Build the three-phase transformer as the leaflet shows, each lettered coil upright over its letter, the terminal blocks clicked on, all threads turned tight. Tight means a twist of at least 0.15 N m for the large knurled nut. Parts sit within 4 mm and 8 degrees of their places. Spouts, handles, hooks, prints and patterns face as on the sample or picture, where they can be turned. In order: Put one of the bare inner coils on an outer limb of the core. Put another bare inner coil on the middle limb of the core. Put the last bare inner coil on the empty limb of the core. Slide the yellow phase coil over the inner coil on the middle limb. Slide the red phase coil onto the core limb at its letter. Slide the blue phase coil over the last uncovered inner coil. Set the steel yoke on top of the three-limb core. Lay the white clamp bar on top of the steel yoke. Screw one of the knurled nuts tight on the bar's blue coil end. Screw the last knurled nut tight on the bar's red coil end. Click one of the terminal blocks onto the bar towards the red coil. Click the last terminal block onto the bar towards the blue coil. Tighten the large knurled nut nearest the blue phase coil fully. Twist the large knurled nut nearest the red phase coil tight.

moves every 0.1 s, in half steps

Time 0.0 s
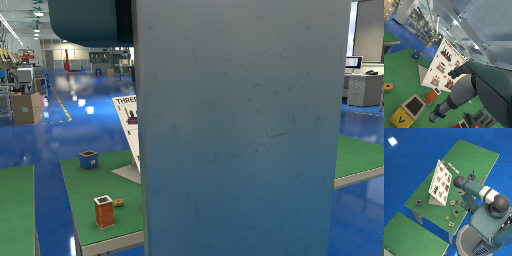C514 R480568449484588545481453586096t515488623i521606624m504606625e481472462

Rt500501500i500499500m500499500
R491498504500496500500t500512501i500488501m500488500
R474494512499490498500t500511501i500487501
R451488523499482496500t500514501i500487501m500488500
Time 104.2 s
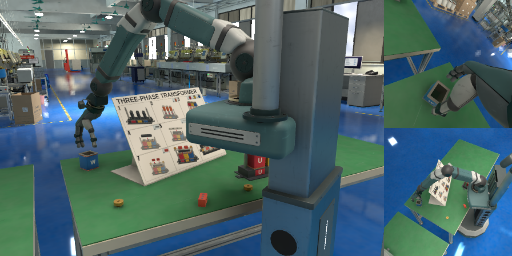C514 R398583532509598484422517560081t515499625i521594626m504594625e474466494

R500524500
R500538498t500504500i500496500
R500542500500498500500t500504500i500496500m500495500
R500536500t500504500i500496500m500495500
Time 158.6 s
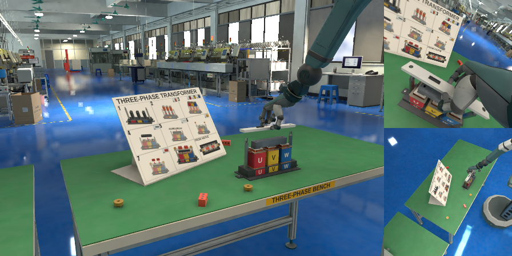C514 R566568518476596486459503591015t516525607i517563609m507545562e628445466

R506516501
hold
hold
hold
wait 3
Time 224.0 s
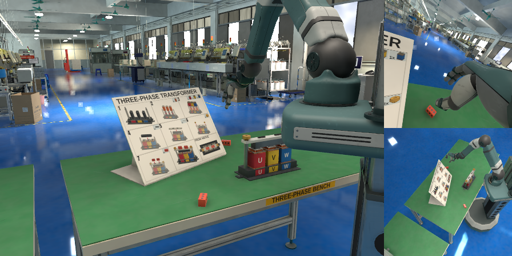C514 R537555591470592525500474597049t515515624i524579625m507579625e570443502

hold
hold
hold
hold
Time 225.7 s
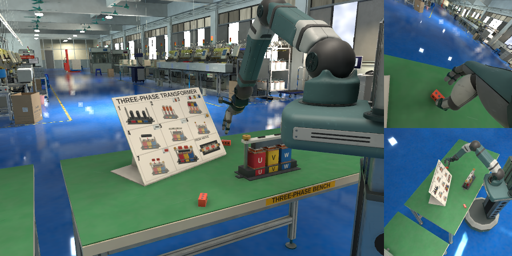C514 R538590604477597501503499600049t515515624i524579625m507579625e567469523

R503520505
R502506500500500500500
R502500500
hold
hold
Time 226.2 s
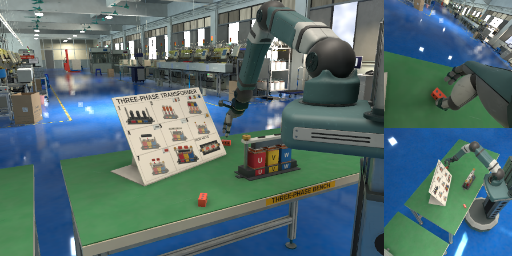C514 R539592605477597501504500600049t515515624i524579625m507579625e567471524

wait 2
R500510500t500505500i500495500m500495500
R500524500500498498500
R500538500t500505500i500495500m500495500
R500542500t500504500i500495500m500495500
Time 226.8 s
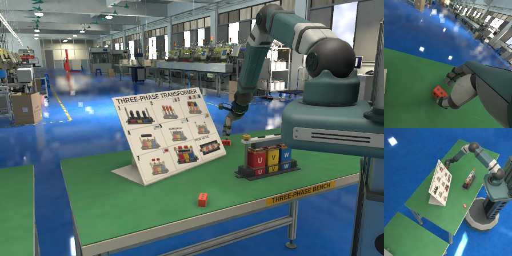C514 R539596605478598501503500600040t515519624i524574625m507574625e566475525

R500536498t500504500i500495500m500495500
R500524500t500504500i500495500m500495500
R500512500t500504500i500495500m500495500
Rt500504500i500495500m500495500
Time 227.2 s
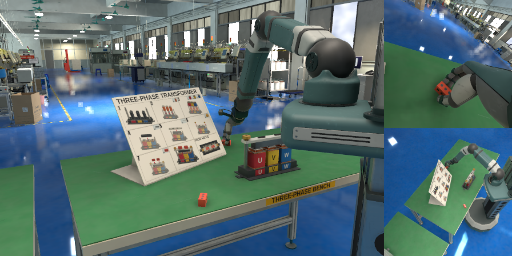C514 R539602605478598501503500600031t515523624i524569625m507569625e566479527

Rt500505500i500495500m500495500
Rt500505500i500495500m500495500
Rt500505500i500495500m500495500
Rt500501500i500499500m500495500
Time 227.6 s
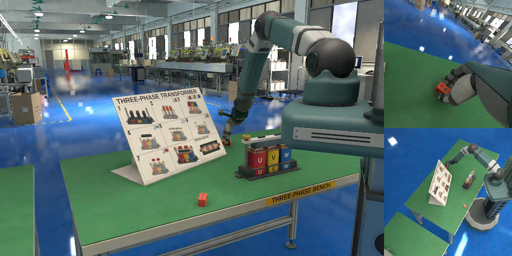C514 R539602605478598501503500600020t515528625i524563626m507562625e566479527

Rm500495500
Rt500503499i500498499m500499499
Rt501514497i499493498m499496498
Rt502523493i498489497m499493496
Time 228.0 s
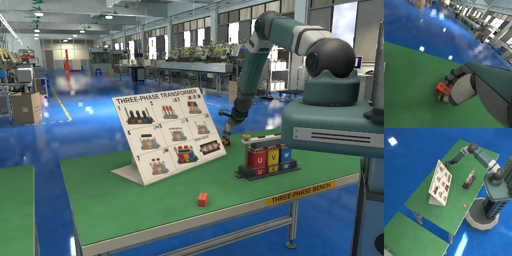C514 R539602605478598501503500600018t515528625i524562625m507560625e566479527

Rt503528490i498486496m499488495
Rt503526490m499488494
R500498500i498486495m499487494
R500484500
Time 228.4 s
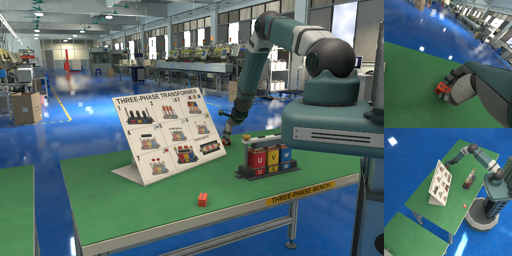C514 R539602605478598501503500600015t514531624i525561626m506560625e566479527

R500464500
R500438500504500501500
R500416500508500502500
R500400498514500503500
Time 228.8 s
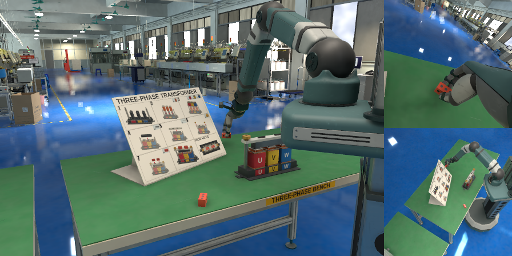C514 R539593605477597503503498600015t514531624i524561626m506560625e567470524

R499394498517500504500
R499408496523500506500
R499430496527500507500
R501462494523500506500
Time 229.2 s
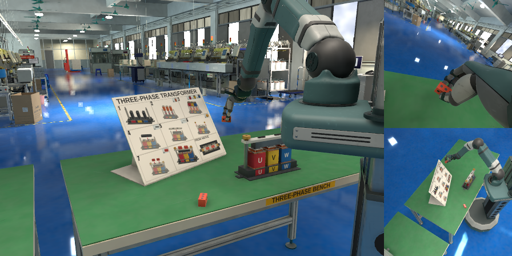C514 R539572605473595519503481598015t514531624i524561626m506560625e569458516

R501486496517500504500
R500498498510500502500
hold
hold
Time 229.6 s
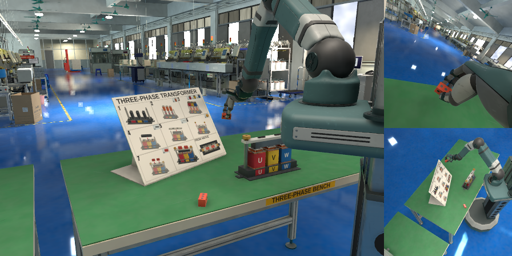C514 R539570604471592526504473596015t514531624i524561626m506560625e569457516

B499500501
Rt505525491i497486495 B494500504
B485500510
R500498498 B474500516
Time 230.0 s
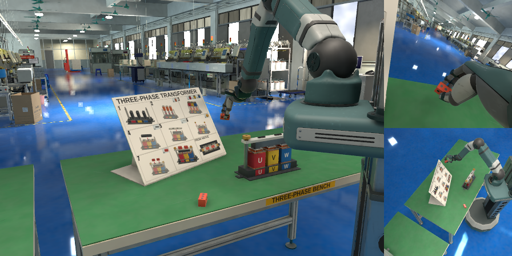C514 R537570603471592526502474596015t514531624i524561626m506560625e569457514

B463500518
B453500523
B445500530
R500498498 B438499537
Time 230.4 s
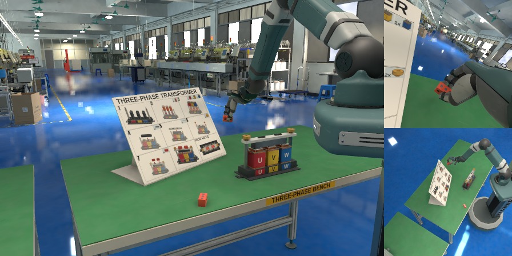C514 R540570589469592523493474596015t515530624i524561626m506560625e580457504

R499498498 B433499543
B430499547
B429499548
B430498550
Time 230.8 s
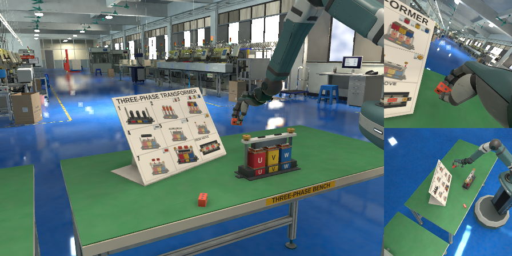C514 R547570569466592518480474594015t515530624i524561626m506560625e598457491

B431498550
B435498548
B441499543
B449499539
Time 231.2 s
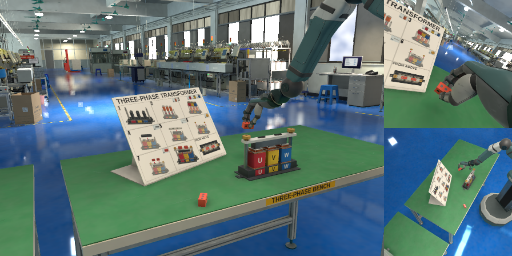C514 R556570551463592514467474591015t515530624i524561626m506560625e617457480

R498502500500500500500 B457499533
R498502500 B467500527
B477500517
R499502504 B489500509
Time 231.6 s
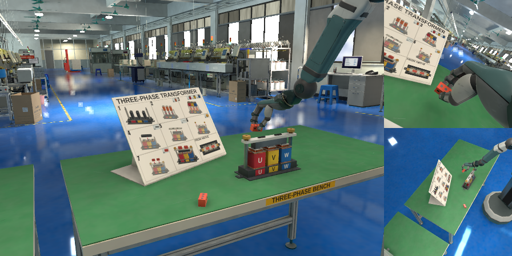C514 R562570542462592511461473588015t515530624i524561626m506560625e627457476

hold
hold
R498500500
hold
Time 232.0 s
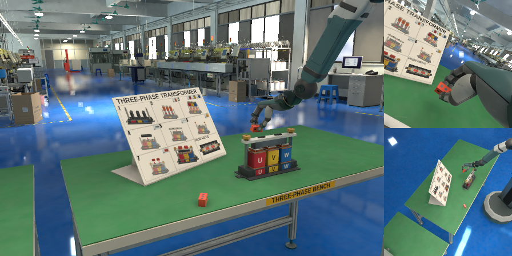C514 R561570542463592511460474588015t515530624i524561626m506560625e628457475

hold
hold
R497490487497498497500
R495480472493496494500
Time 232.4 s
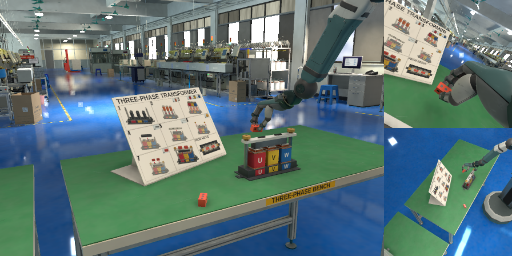C514 R561570541463592510460475588015t515530624i524561626m506560625e628456475

R490466452490494491500
R488460435485490486500
R488460418482488483500
R489468413480488481500
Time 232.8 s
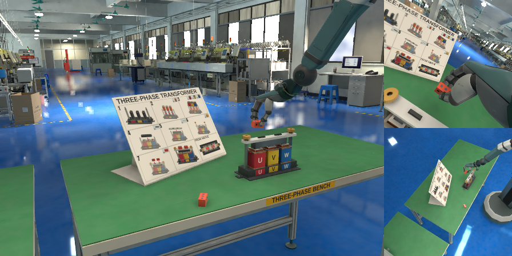C514 R560563530469595501454484587015t515530624i524561626m506560625e630448467

R494494420484488483500
R495518437487490486500
R496530460492494492500
R496528483495498497500
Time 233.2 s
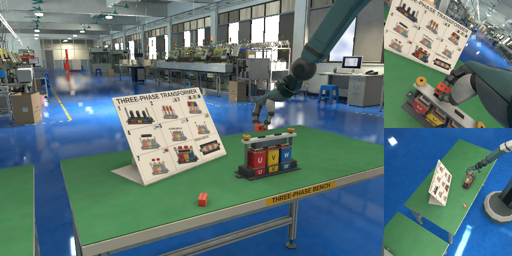C514 R559564515481597489446499584015t515530624i524561626m506560625e629445462

hold
R499506498t503525491i497485494
hold
hold
